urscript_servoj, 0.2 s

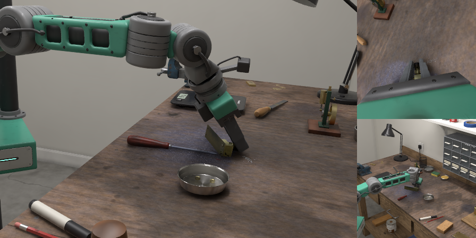R joints -34 54 11 31 -49 52 8, 551 549 24, 1 57 -82, 96 -24 -16, 19. Torso joints 422. Camera 1207 6 338, -82 48 -31, 49 87 6
servoj([-0.5933, 0.9374, 0.1894, 0.5443, -0.8549, 0.9042, 0.1434])
rq_move(210)
set_torso([0.422])

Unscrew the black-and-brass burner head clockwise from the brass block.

servoj([-0.6445, 0.7039, 0.3893, 0.6617, -0.6105, 0.8292, -0.1173])
rq_move(254)
set_torso([0.423])
